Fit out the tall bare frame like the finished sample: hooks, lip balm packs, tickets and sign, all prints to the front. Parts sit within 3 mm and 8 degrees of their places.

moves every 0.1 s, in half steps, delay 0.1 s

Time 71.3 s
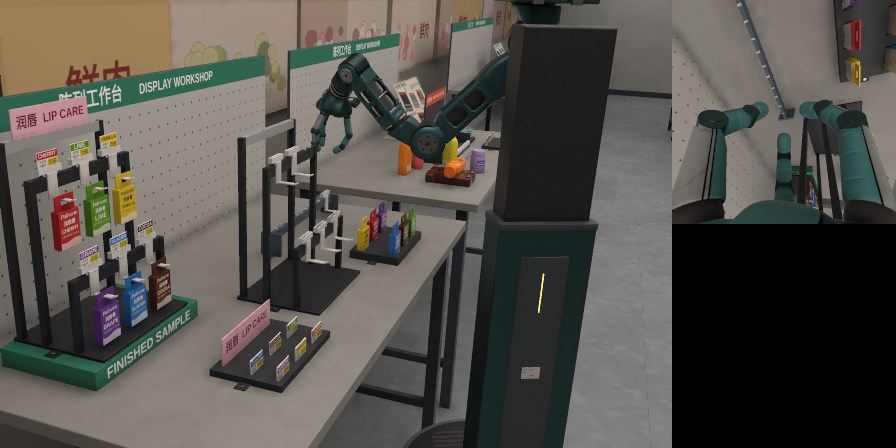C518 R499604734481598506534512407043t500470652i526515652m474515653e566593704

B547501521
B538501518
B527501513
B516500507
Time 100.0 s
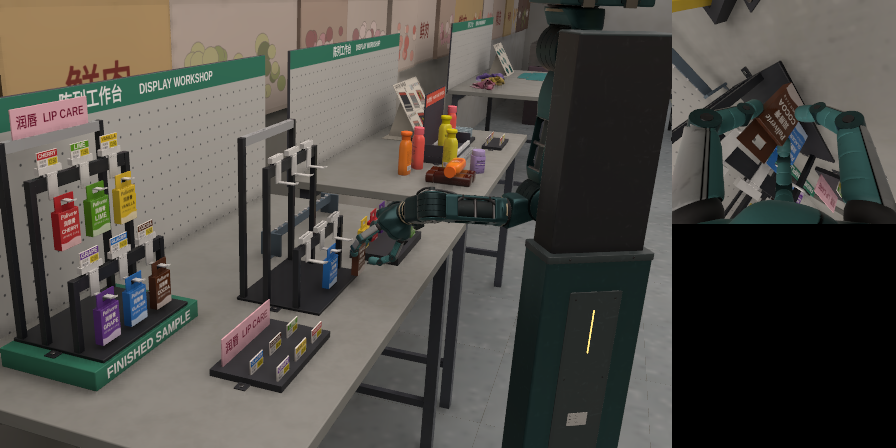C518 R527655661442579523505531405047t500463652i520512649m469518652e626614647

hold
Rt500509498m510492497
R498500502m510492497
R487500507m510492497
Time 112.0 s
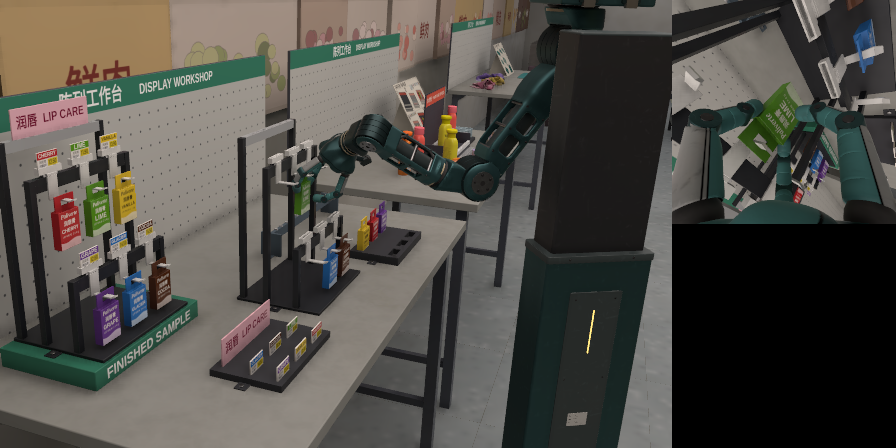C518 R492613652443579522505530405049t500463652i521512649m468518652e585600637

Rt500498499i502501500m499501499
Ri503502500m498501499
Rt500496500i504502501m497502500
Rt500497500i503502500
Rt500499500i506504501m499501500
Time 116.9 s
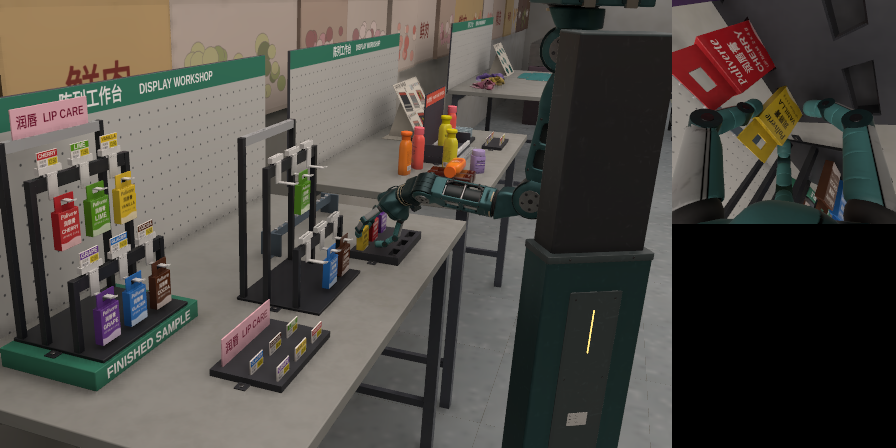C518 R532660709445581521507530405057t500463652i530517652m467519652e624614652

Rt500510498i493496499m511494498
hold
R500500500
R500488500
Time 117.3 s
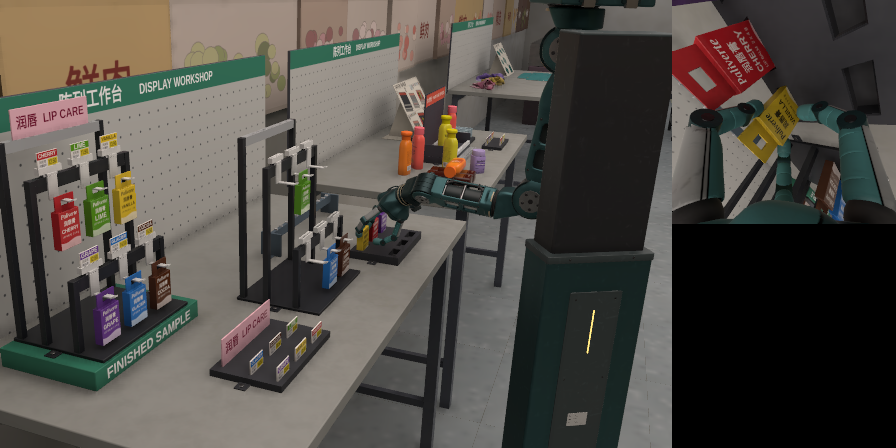C518 R532660709445581521507530405049t500464652i522513650m468518652e624614652

R498474500
R496462496500500502500
R493450487
R487436470502500502500
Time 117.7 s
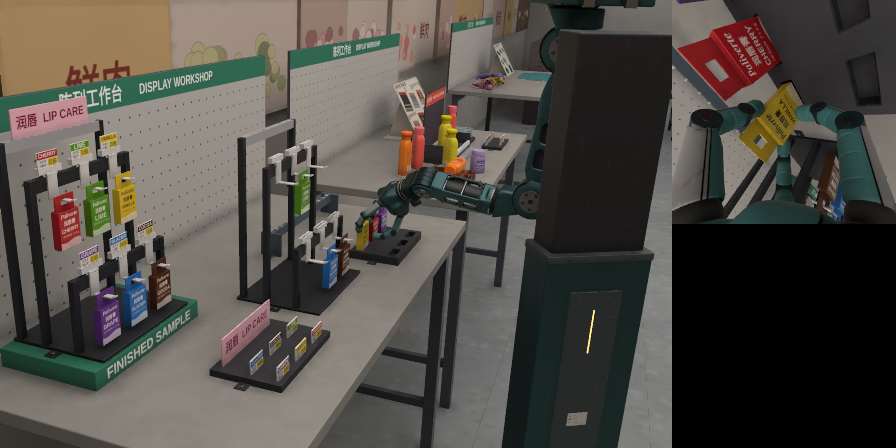C518 R531655709445581521507530405048t500464652i521512650m468519652e624614651

R479420457502502502500
R473414451502502502500
R472414446502502504500
R470418444502502504500
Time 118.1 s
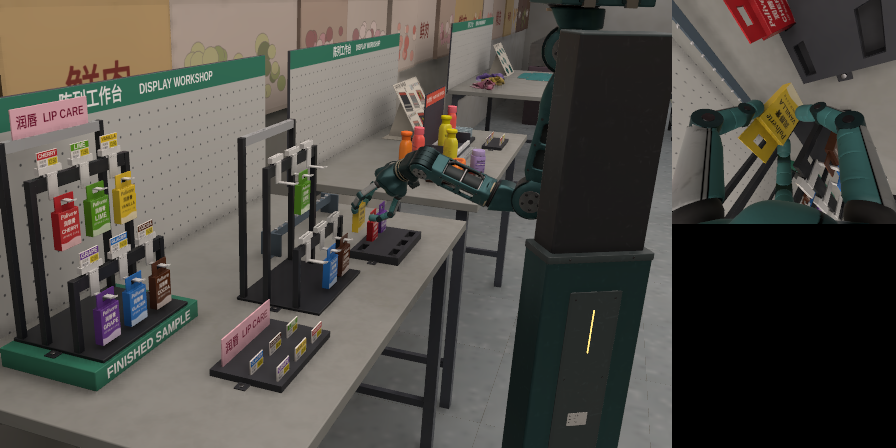C518 R527638700444580523506531405048t500464652i521512650m468519652e622614651

R469420440
R467426436500500502500
R464436429
R458452423
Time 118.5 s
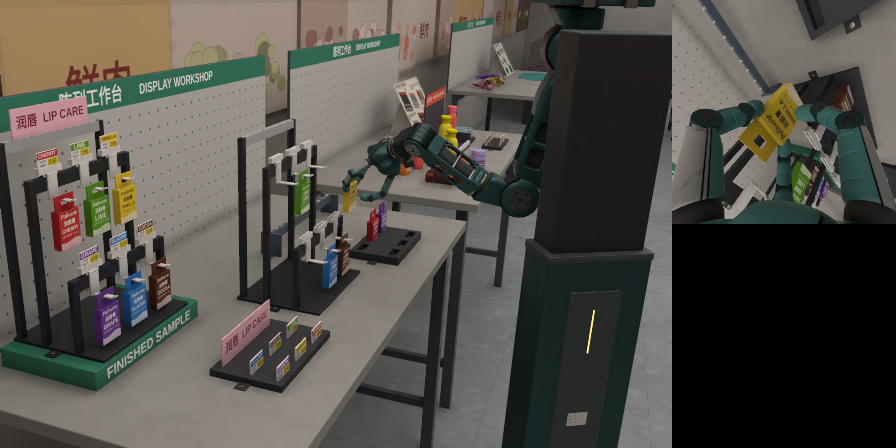C518 R521621687442578524504532405048t500464652i521512650m468519652e613612650

R455466420500498500500
R461478435498496500500
R471488456
R484494480
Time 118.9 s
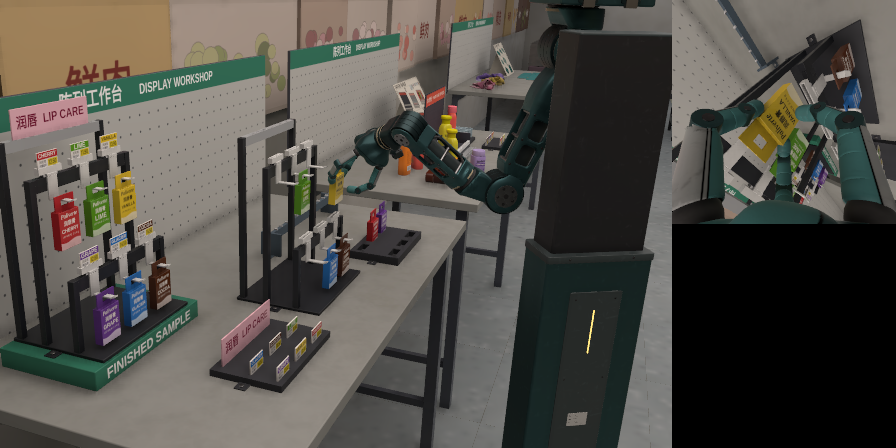C518 R512612671442578523505532405048t500464652i521512650m468519652e602609646

R496498496
Rm511493497
hold
R500500500
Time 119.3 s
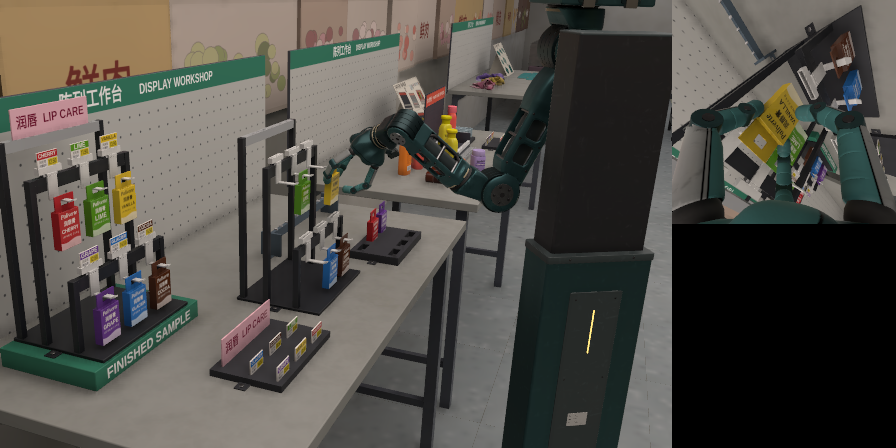C518 R510612668442578522505531405048t500464652i521512650m468519652e599608645

hold
R494498501498500498500
R481496506497500494500
R473498509497500494500
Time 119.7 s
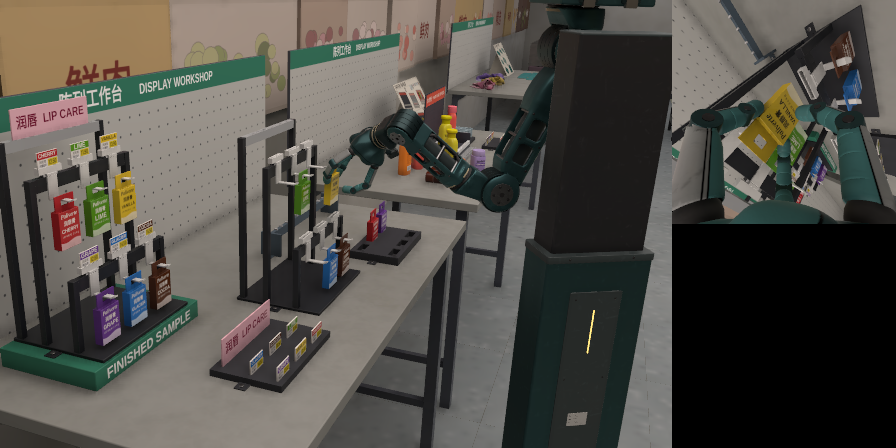C518 R509612668442579522506531405048t500464652i521512650m468519652e599608645

R473500511
R473502511
R475502509500500500500
R479504508
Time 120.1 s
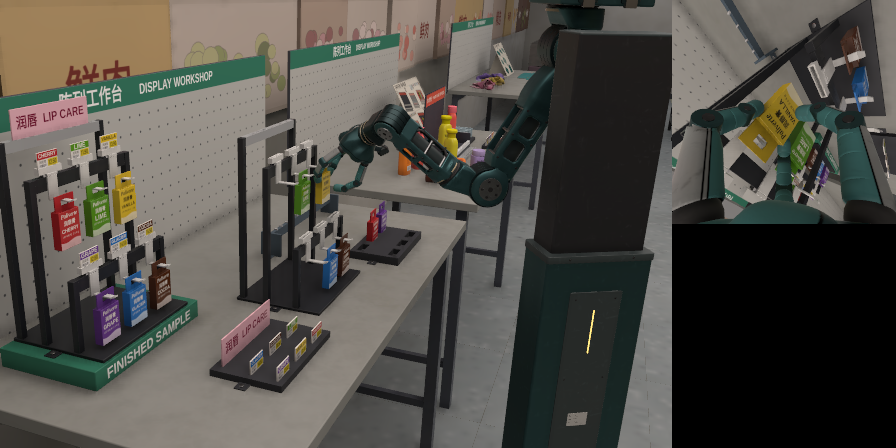C518 R503612671445581521506529405048t500464652i521512650m468519652e593605645

R487510505
R496508504
R500504502
hold
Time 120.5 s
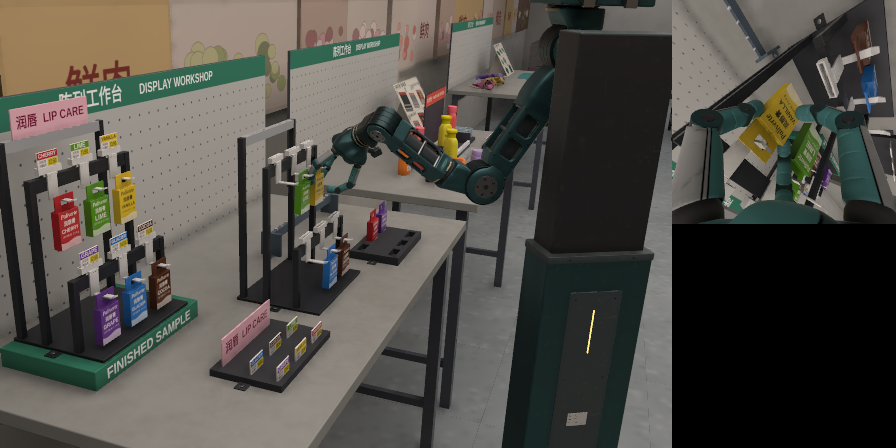C518 R500613672445581521506529405048t500464652i521512650m468519652e591604646

R500502500
hold
Rt500504499m506496498
Rt500501500m501500500
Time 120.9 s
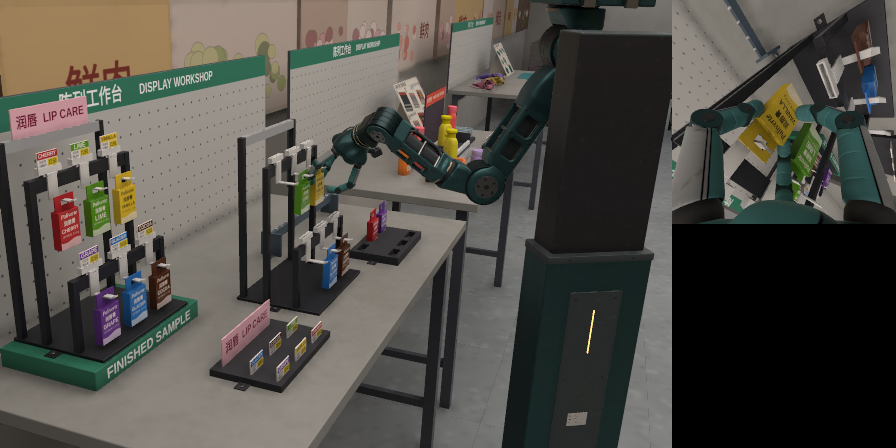C518 R500613672444580521506529405048t500464652i521512650m468519652e591604646

Rt500499500i501501500m499500500
Rt500498500i502501500m499501500
Rt500498500i503502500m499501500
Rt500498500i503502500m498501500
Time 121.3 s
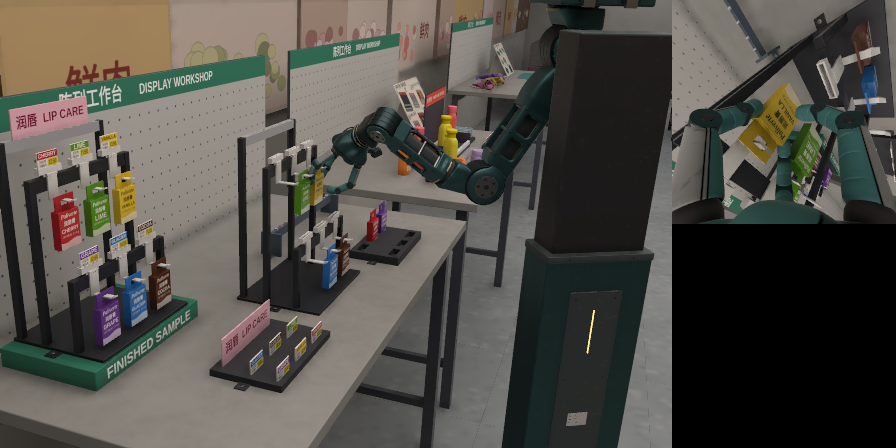C518 R500613672444580521506529405050t500463653i521512650m466520653e591604646

Rt500496500i510506502m496502500
Ri510506502m497502500
Rt500498500i510505502m499501500
Rm501499500
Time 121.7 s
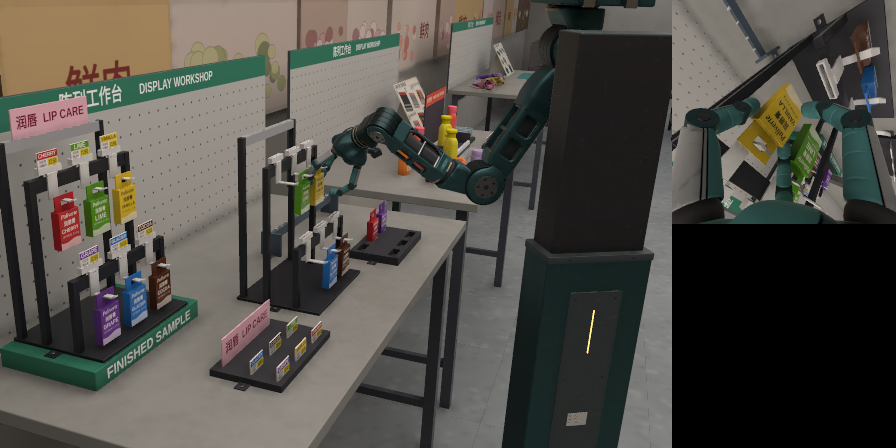C518 R500614672445581521506529405062t500459653i530517651m463521653e591604646

Ri503502501
hold
hold
hold
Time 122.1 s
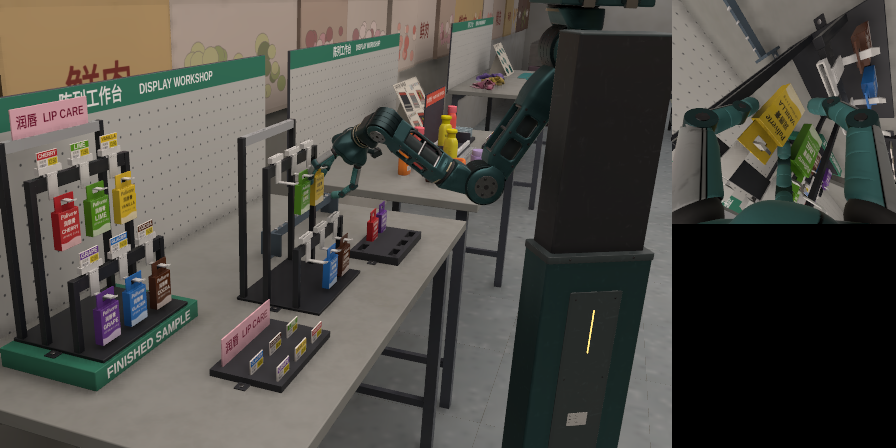C518 R500614672445581521506529405066t500458653i535520652m464521653e591604646

R515492496
R529484489t500498500i502501500m498501500
R537486492
R540498501i502501500
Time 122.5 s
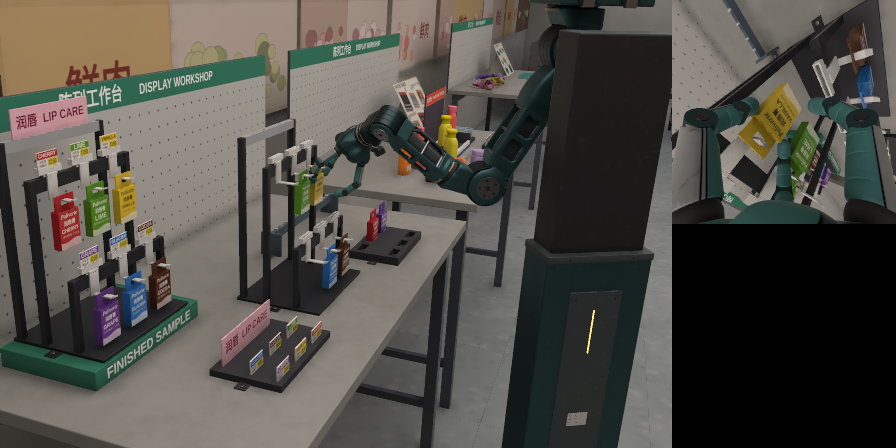C518 R503612671444580521506529405066t500458653i535520652m464521653e593605645

R546518517500498498500
R552538538
R554548556
R553550564
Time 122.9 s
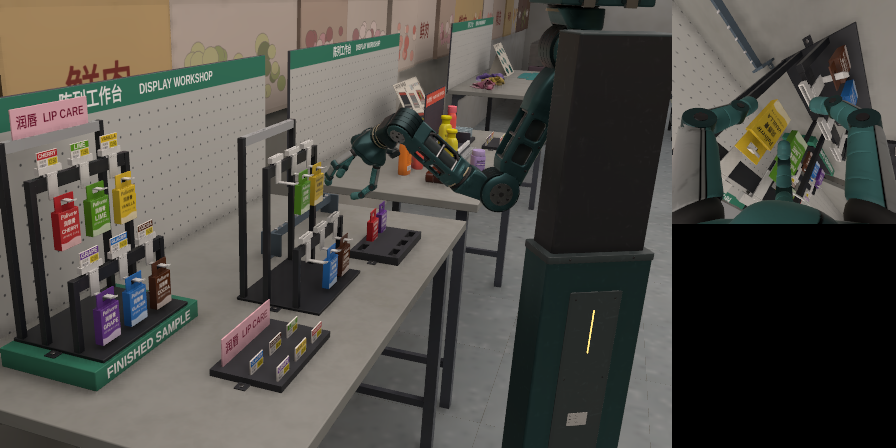C518 R513615674445581521507529405069t500457652i537521652m462522653e602609647

R553552566
R551552568502502500500
R549554568
R549554568
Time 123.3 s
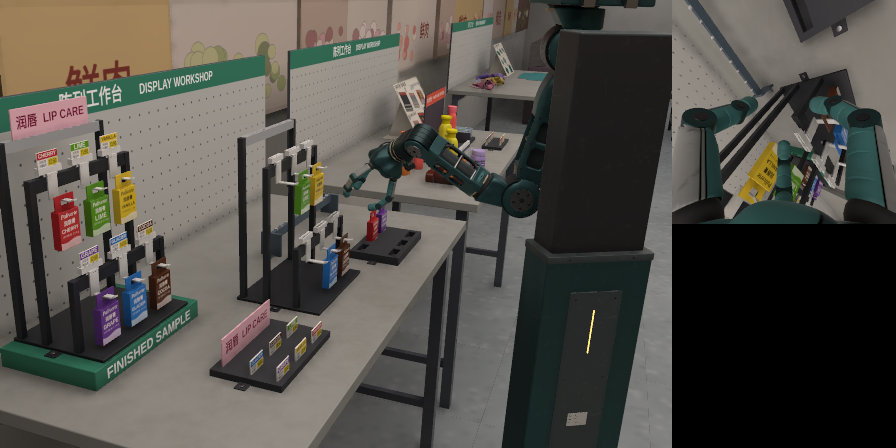C518 R524627689445581521507529405070t500456652i537521652m462522653e617613650

R548554570500502500500
R548554570
R546554570
R544552571
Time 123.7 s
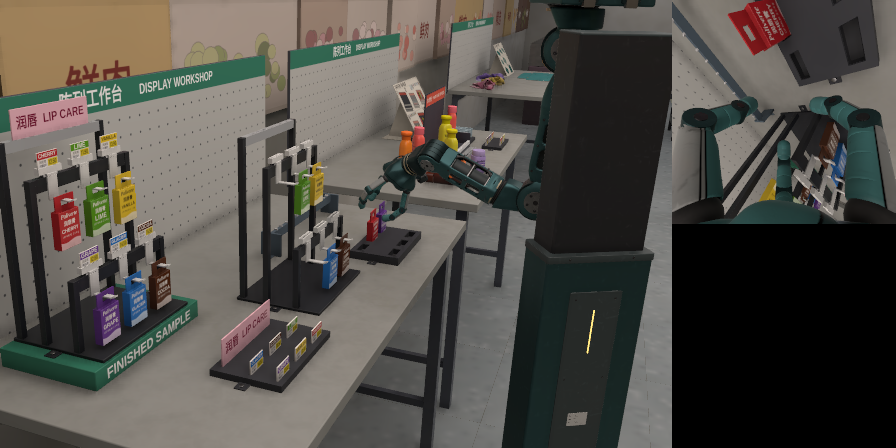C518 R535639704445581521506529405070t500456652i537521652m462522653e627614650

R542550571
R537550567
R526540553
R518526538500500498500
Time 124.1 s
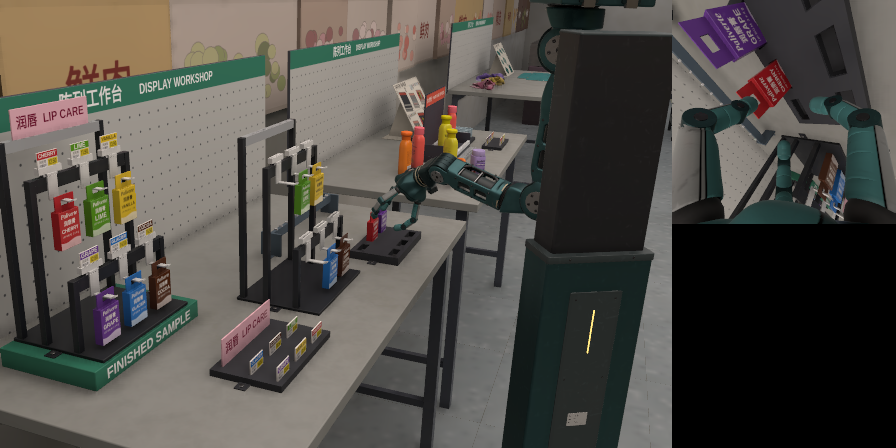C518 R544650720445581521506529405070t500456652i537521652m462522653e629614650

R510512519
hold
hold
hold
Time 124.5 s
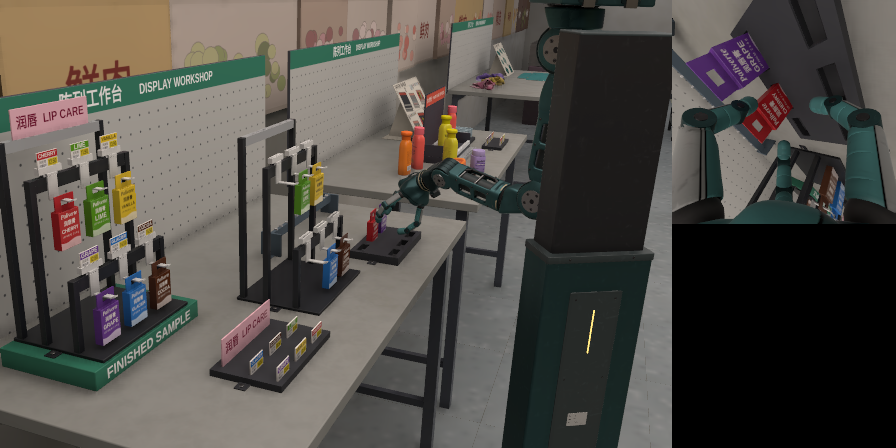C518 R547654725445581521507529405070t500456652i537521652m462522653e628614651

hold
R487510505
R475518509500500502500
R473520511
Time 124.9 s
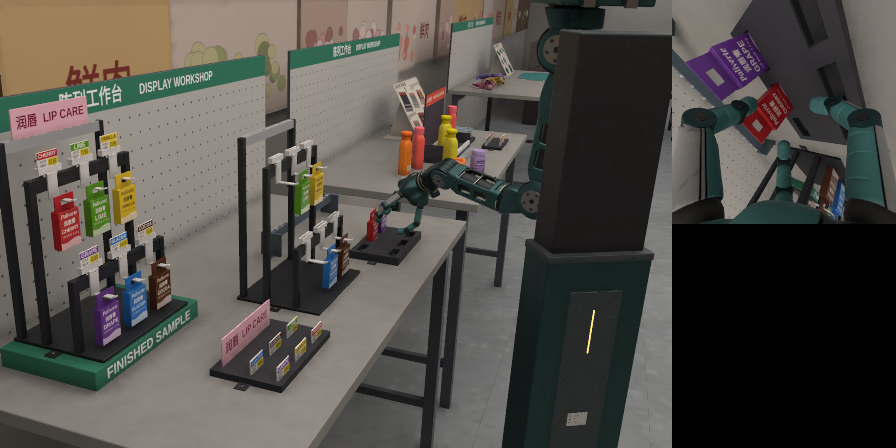C518 R546655725446581521507529405070t500456652i537521652m462522653e627614652

R477520509t500503500i498499500m502499500
R479516508t500508500i493496500m507496500
R481514506t500506500i496498500m504497500
R489508505t500504499i494497499m506497499
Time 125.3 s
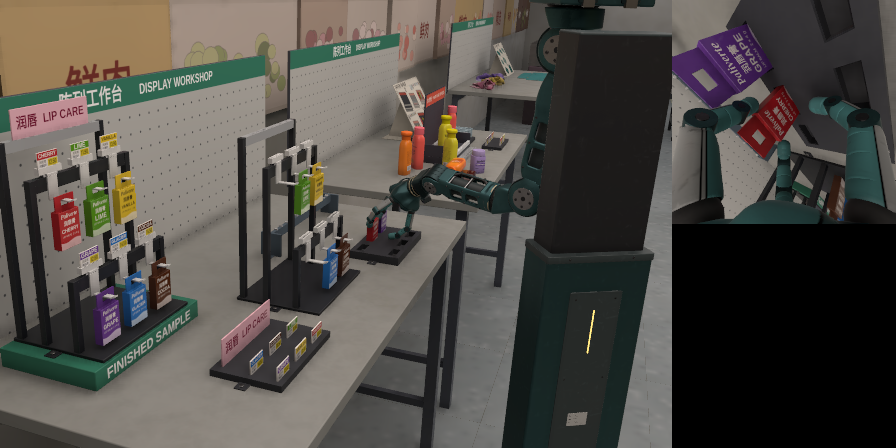C518 R540659727445581521506529405065t500459653i535520652m464521653e623614655

Rt500507498i491495497m509495497
R500500500t500509498i489494497m512493497
hold
Rt500510498i494497499
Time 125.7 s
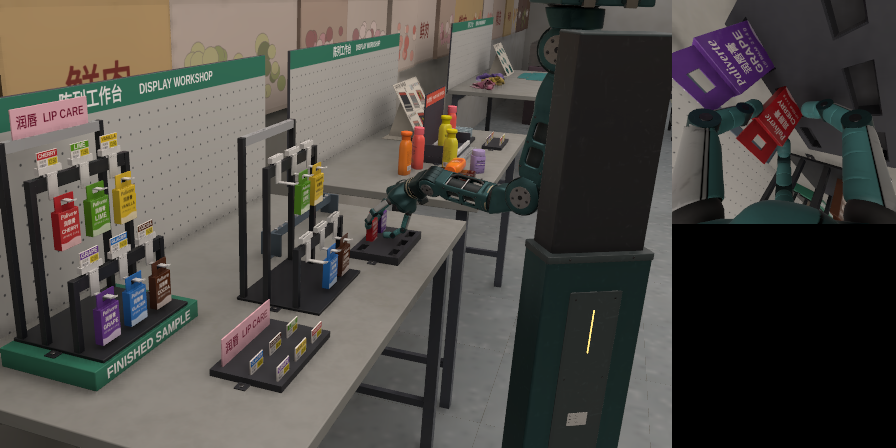C518 R539660728445581521506529405052t500463652i526515650m468518652e622613656

hold
R500498500m511494497
R500488500t500509498
R500476498
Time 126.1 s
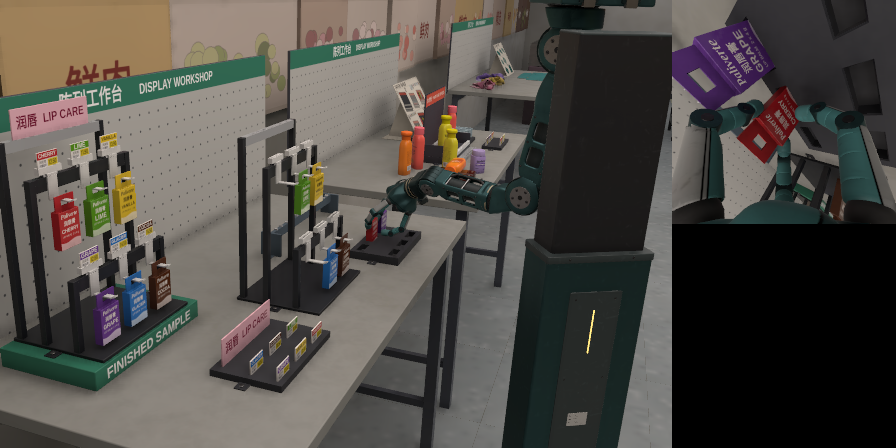C518 R539660728445581521506529405047t500464652i521512649m468518652e622613656

R499468492
R496464483
R489460458
R481456433500498498500
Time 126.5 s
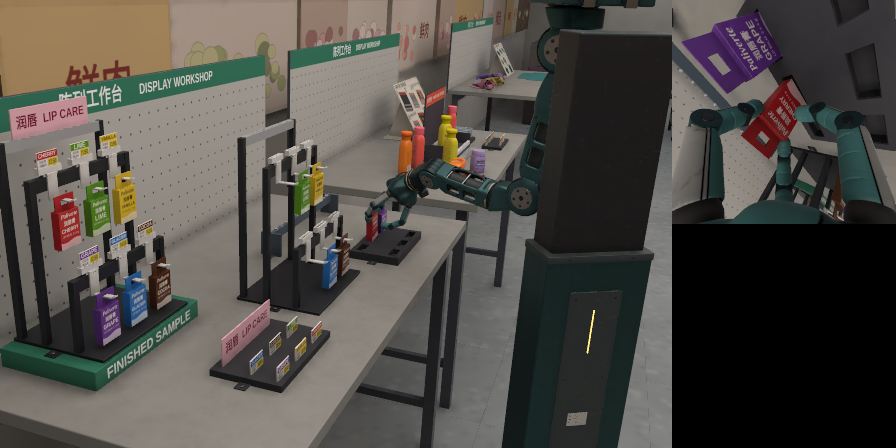C518 R538653726445581521506529405047t500464652i520512649m468518652e622613655

R477454419
R474454412
R474456410
R474456412
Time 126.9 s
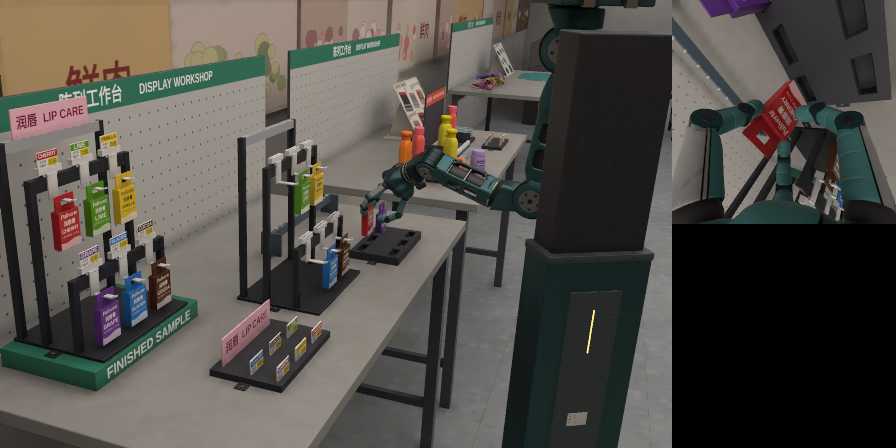C518 R534643709446581521507530405047t500464652i520512649m468518652e625614651

R474458412
R472458410498498498500
R472458410
R472458410
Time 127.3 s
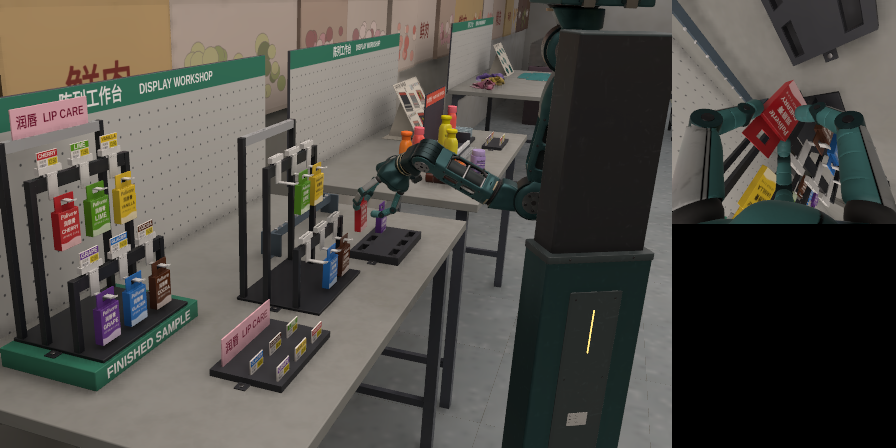C518 R528634690446581521507530405047t500464652i520512649m468518652e622614650

R470460410
R468460410
R466464412
R464466411
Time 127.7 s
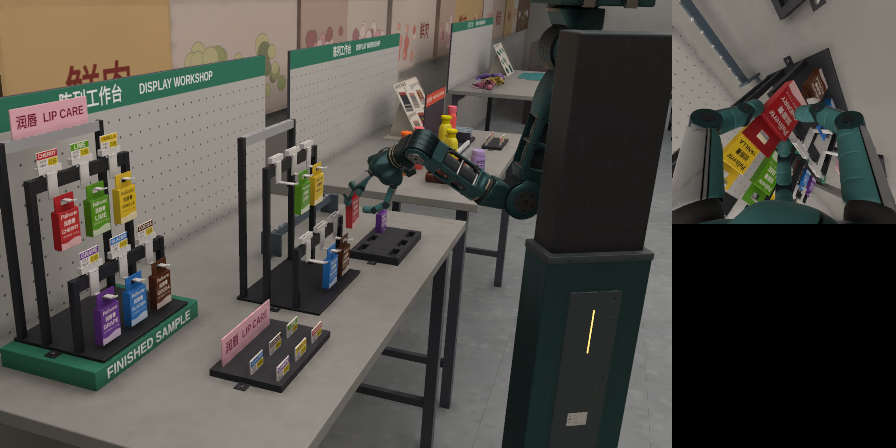C518 R521625670446582521508529405047t500464652i520512649m468518652e613612646

R458468413
R451468414500500502500
R447472415500500504500
R443478419502500504500
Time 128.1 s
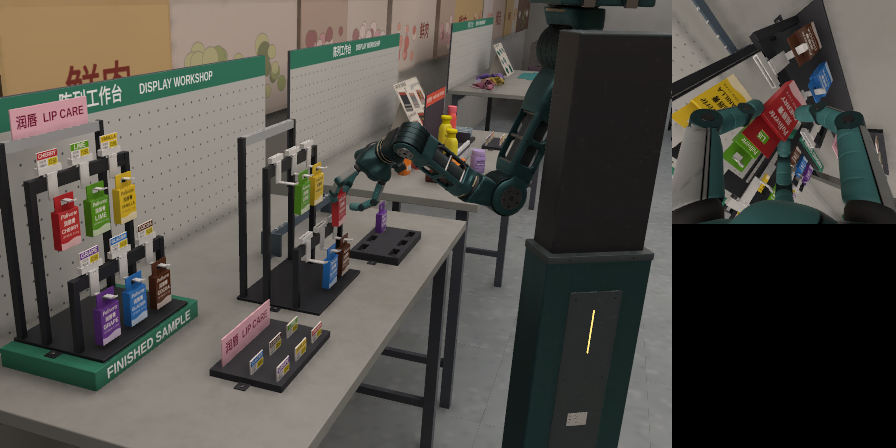C518 R512617650446581521507530405047t500464652i520512649m468518652e600608638

R440482423502500504500
R442484429502500504500
R452488444
R466492462500498504500
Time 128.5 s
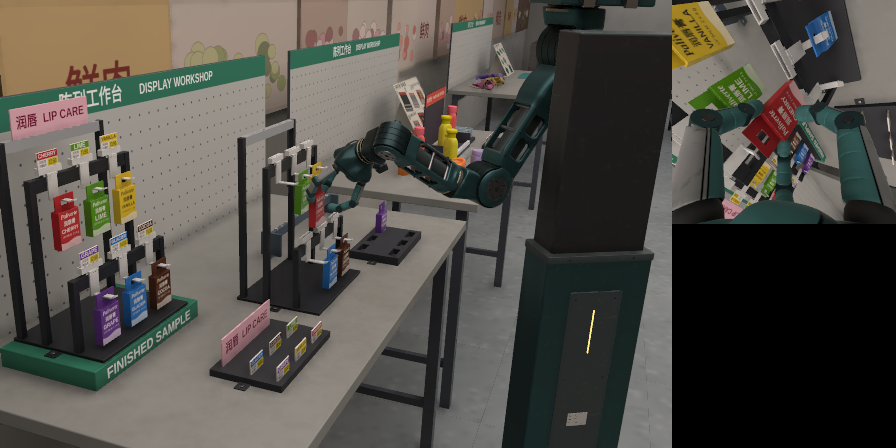C518 R499613633444579523506531405047t500464652i520512649m468518652e588600628

R484496482
hold
hold
hold
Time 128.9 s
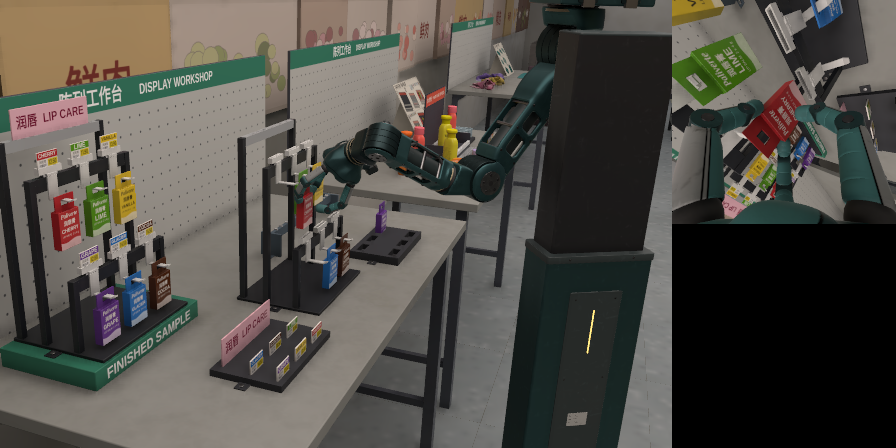C518 R495612628442578522506531405047t500464652i520512649m468518652e585597625

R487492507498500498500
R475486511498502496500
R470490513
R472496513500500498500
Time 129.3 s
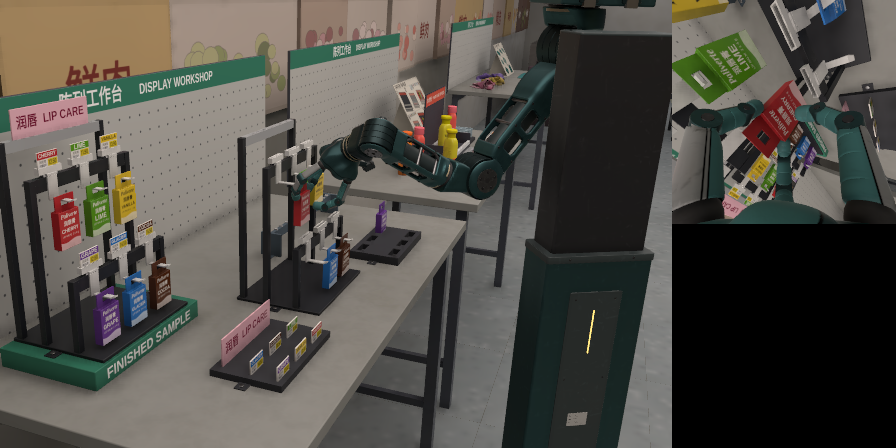C518 R492611629443579522506530405047t500464652i520512649m468518652e582595625

R473500511
R475502509
R483508508
R489510505
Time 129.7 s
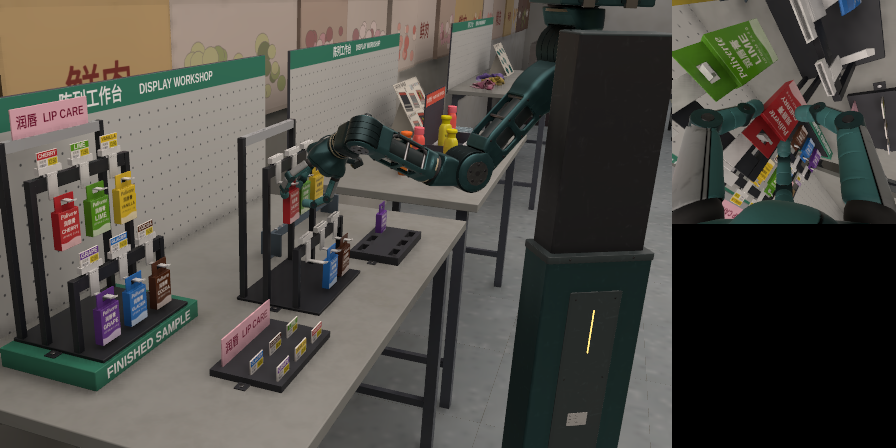C518 R486611632444580522506530405047t500464652i520512649m468518652e577591626

hold
R500502500
hold
hold
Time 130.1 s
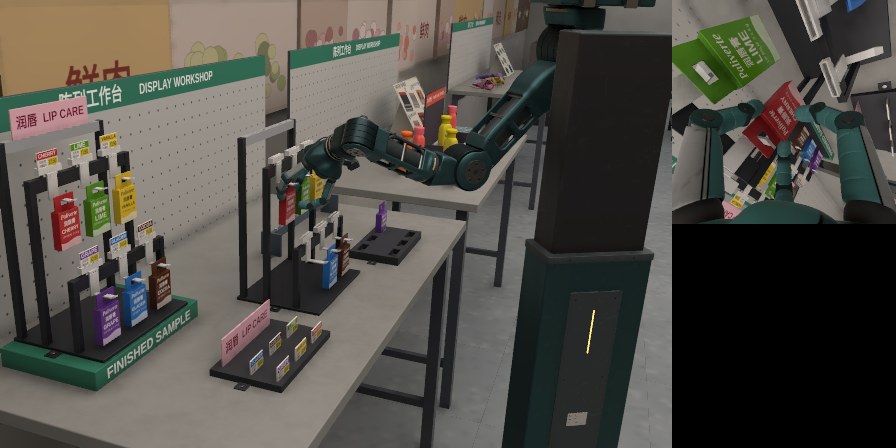C518 R485612632444580522506530405047t500464652i520512649m468518652e577591626

Rt500507498m508494498
Rt500502499m503498499
Rt500499500m499500500
Rt500499500i501501500m499501500
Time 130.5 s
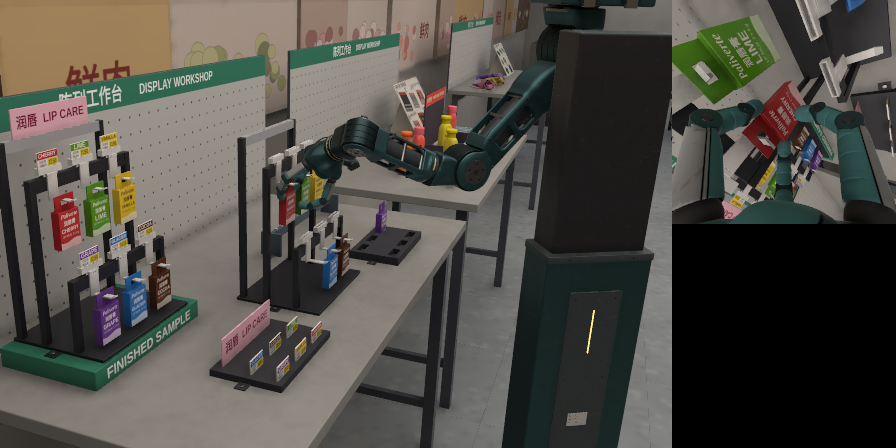C518 R485612632444580522506530405048t500463652i520512649m468518652e577591626

Rt500498500i502501500m499501500
Rt500498500i503502500m498501500
Rt500496500i507504501m496502500
Ri511506502
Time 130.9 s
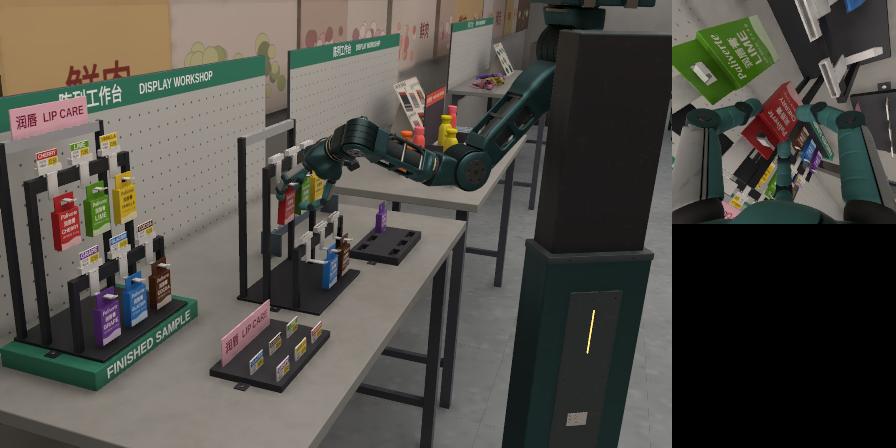C518 R485612632444580522506530405052t500461652i521512649m466519652e577591626

Rt500498500i511506502m498501500
Rt500501500i508505502m501500500
Rt500501500i505503501
R500500500
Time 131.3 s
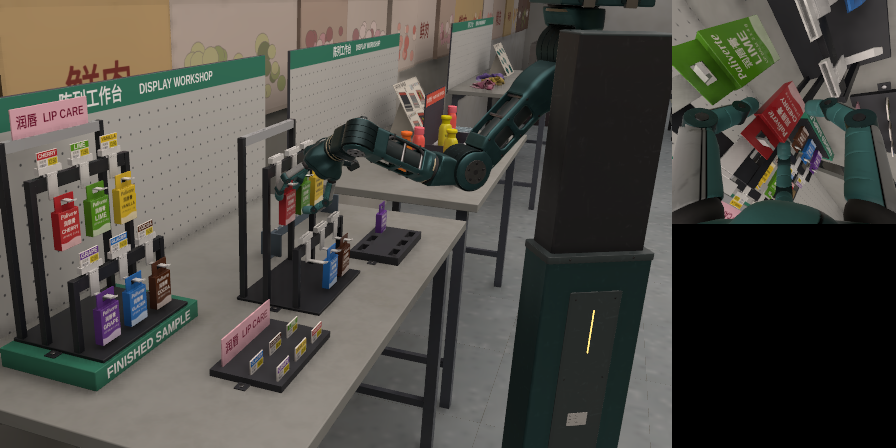C518 R485612632444580522506530405064t500458652i533519651m463521652e577591626

Ri502501501
hold
hold
hold
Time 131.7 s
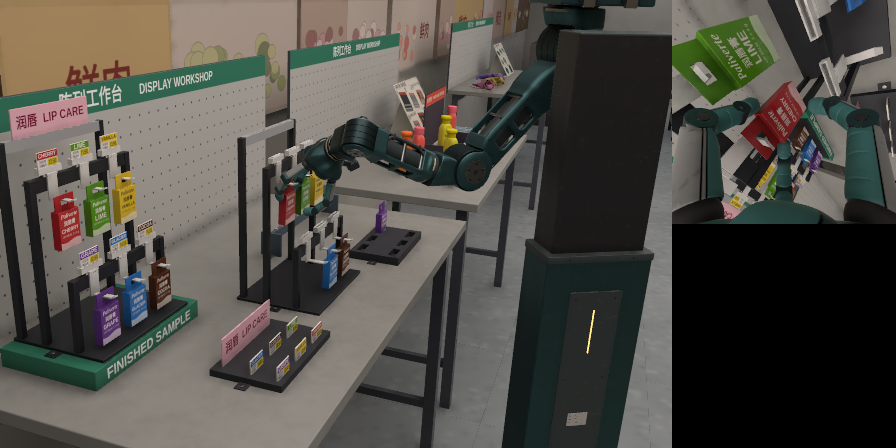C518 R485612632444580522506530405066t500459652i536521652m464521652e577591626

R517490494
R533482490t500498500i502501500m498501500
R541490491
R546502501502498500500
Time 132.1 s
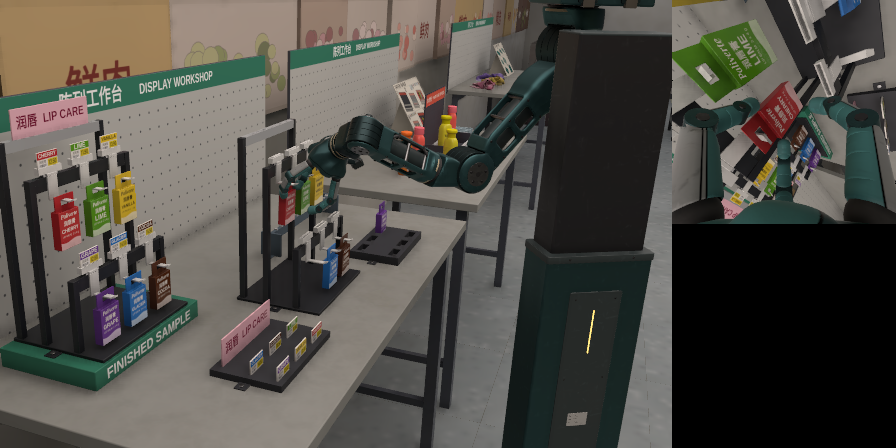C518 R488610631444580522506530405066t500459652i536521653m464521652e579592626

R556522524504496498500
R565538550
R563540570
R557538583
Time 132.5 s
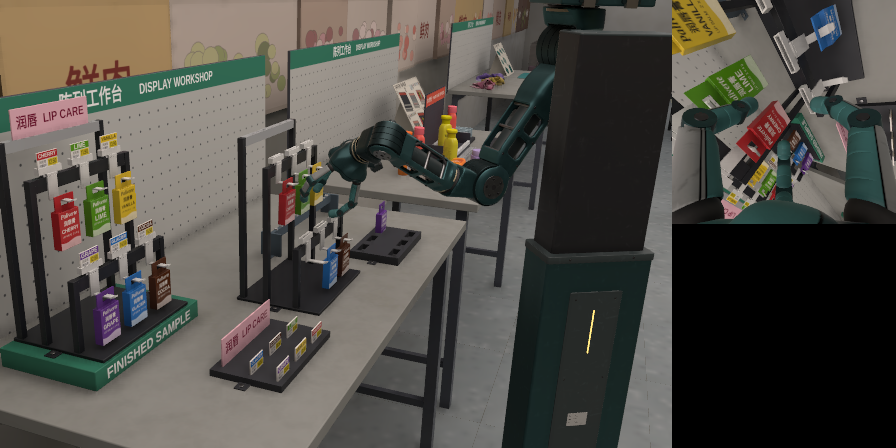C518 R500614636444580522508532406069t500457652i538522653m463522652e589601630

R552534590
R548532592
R546532592500502500500
R546532592
